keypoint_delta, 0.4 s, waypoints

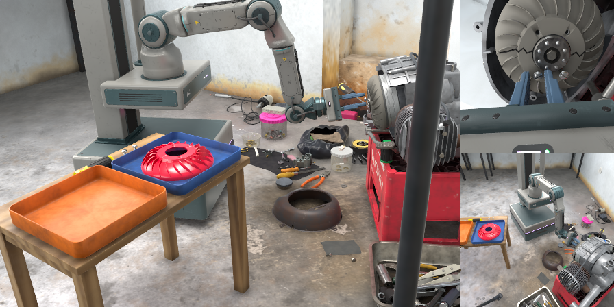R 410 543 1564, 98 -17 -13, 10 88 -46, 21. Base. Camera 952, -2 42 91, 100 6 0

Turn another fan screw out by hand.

R500502498496498464506497538 B500500500
